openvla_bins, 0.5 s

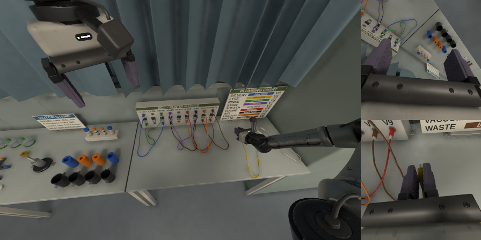R 361 67 755, -22 -29 93, 97 -20 17, 12. L -143 -66 235, 0 67 74, -76 48 -44, 94. Base. Camera 727, 0 -67 -74

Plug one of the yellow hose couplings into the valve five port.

42 87 110 127 133 134 1 128 128 128 128 128 128 255 128 128 128
